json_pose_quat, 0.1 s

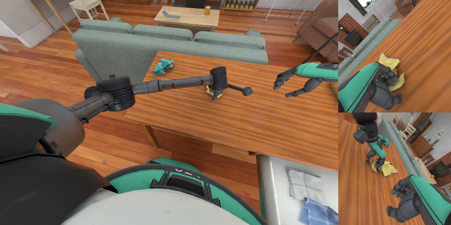R 509 -323 925, 5 5 -100, 64 76 7, 30, tips 15 24 124, 21 69 126, 4 70 125, -12 70 122, -28 72 109. L 530 -103 805, 1 -1 -100, -97 26 -1, 31, tips 15 -24 125, 21 -70 125, 4 -69 125, -12 -70 121, -27 -72 109. Base. Head 15 54. Camera 122 19 1277, 46 15 -87, 26 -97 -3
{"right": {"position": [0.509, -0.323, 0.925], "rotation": [0.016, 0.344, 0.938, 0.032], "gripper": 0.030, "thumb": [0.015, 0.024, 0.124], "index": [0.021, 0.069, 0.126], "middle": [0.004, 0.070, 0.125], "ring": [-0.012, 0.070, 0.122], "little": [-0.028, 0.072, 0.109]}, "left": {"position": [0.530, -0.103, 0.805], "rotation": [0.000, -0.608, 0.794, -0.006], "gripper": 0.031, "thumb": [0.015, -0.024, 0.125], "index": [0.021, -0.070, 0.125], "middle": [0.004, -0.069, 0.125], "ring": [-0.012, -0.070, 0.121], "little": [-0.027, -0.072, 0.109]}, "base": [0.000, 0.000, 0.000], "head": [0.263, 0.942]}

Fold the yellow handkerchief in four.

{"right": {"position": [0.509, -0.323, 0.926], "rotation": [0.016, 0.345, 0.938, 0.031], "thumb": [0.015, 0.025, 0.124], "index": [0.021, 0.069, 0.125], "middle": [0.004, 0.069, 0.125]}, "left": {"position": [0.530, -0.103, 0.802], "rotation": [0.002, -0.609, 0.793, -0.009], "thumb": [0.015, -0.023, 0.124]}}
